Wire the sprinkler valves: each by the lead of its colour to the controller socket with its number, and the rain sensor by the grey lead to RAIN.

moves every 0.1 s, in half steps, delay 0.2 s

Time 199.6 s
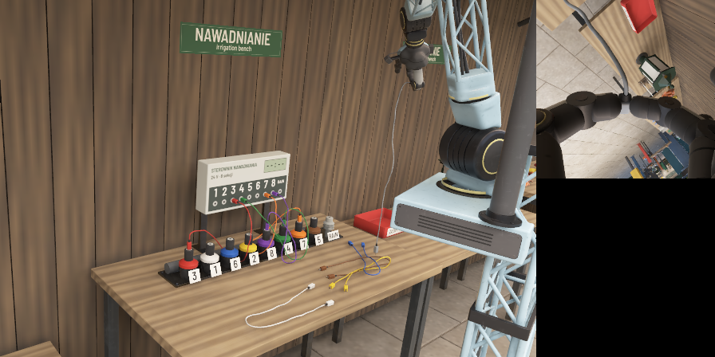C515 R631532713525578557483445582007t500484658i530594676m500514660r470594676e601442564

hold
hold
hold
hold
hold
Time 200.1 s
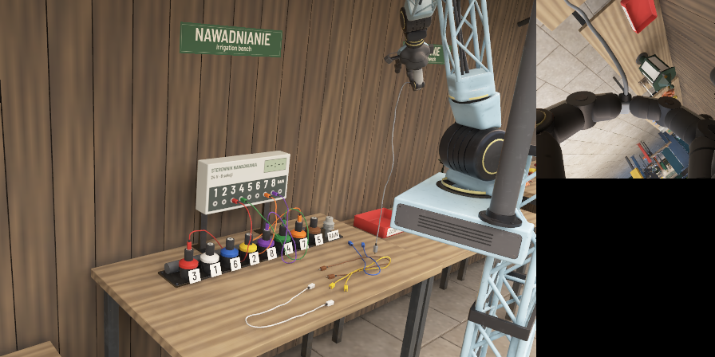C515 R631532713525578557483445582007t500484658i530594676m500514660r470594676e601442564

hold
hold
hold
hold
hold
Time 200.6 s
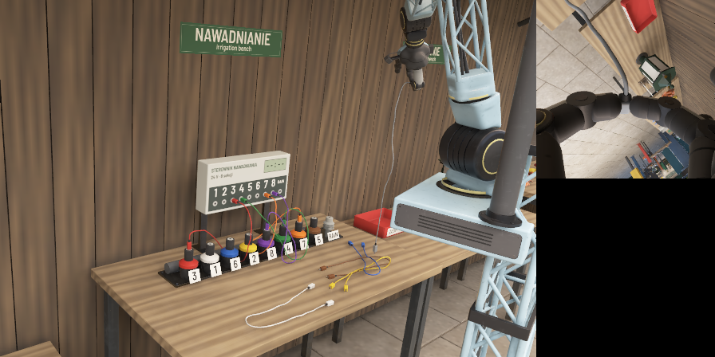C515 R631532713525578557483445582007t500484658i530594676m500514660r470594676e601442564

hold
hold
hold
hold
hold
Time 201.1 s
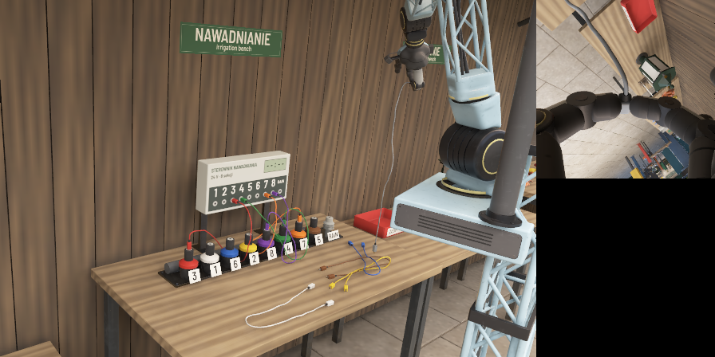C515 R631532713525578557483445582007t500484658i530594676m500514660r470594676e601442564

hold
hold
R473504490502502501500
R447510481504504502500
R418514470505506503500
R407514466507508504500
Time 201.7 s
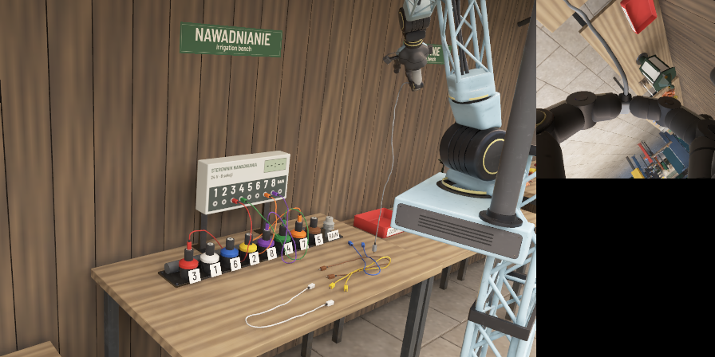C515 R628532712525578558485444582007t500484658i530594676m500514660r470594676e599443564

R405516465507508504500
R405518465506508506500t500516490m500474484
R403518464507508508500t500518488m500472481
R406520464507510508500t500515490i500498501m500476485r500498501
R409526463507510508500t500515491i500499500m500477486r500499501
